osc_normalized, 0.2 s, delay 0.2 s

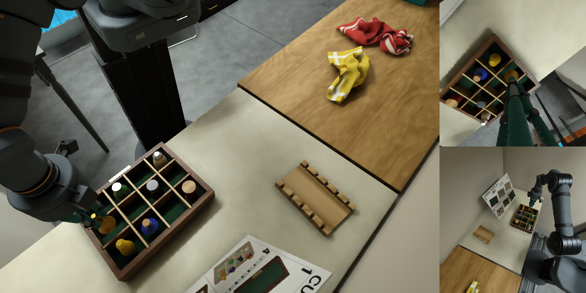R 469 -342 118, 0 0 -100, 14 -99 0, 16. Base. Camera 780 -206 672, -45 30 -84, 59 80 -3

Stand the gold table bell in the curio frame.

[0.000, 0.000, 0.000, 0.000, 0.000, 0.000, 0.99, 0.000, 0.000, 0.000]
